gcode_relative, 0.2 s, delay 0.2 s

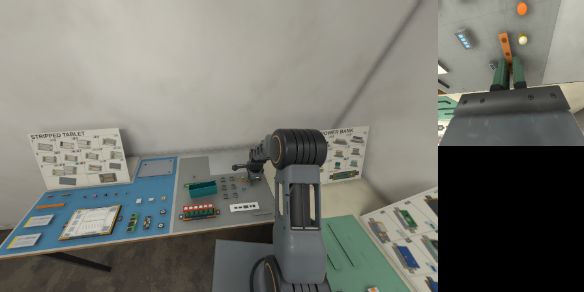R 494 28 840, 0 0 -100, 98 20 0, 11. Base. Camera 22 173 1530, 72 6 -69, 8 -100 0

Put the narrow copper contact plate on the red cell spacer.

G91 G1 X-17.9 Y23.3 Z20.3 A-0.3 B0.0 C0.0 S9.7
